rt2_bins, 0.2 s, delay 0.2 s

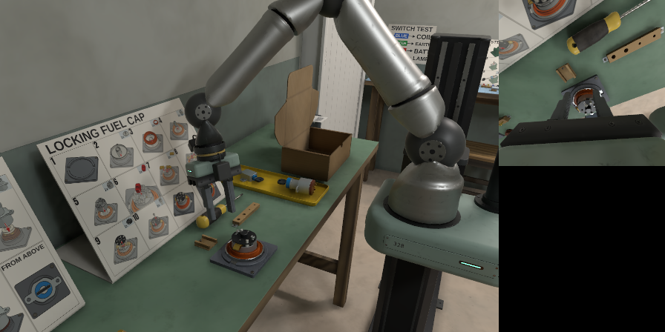R 284 -385 884, 8 23 -97, -91 41 2, 41. Base. Camera 915 37 1327, -80 -45 -40, -49 87 1

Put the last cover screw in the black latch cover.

0 121 115 126 120 135 78 157 128 128 128
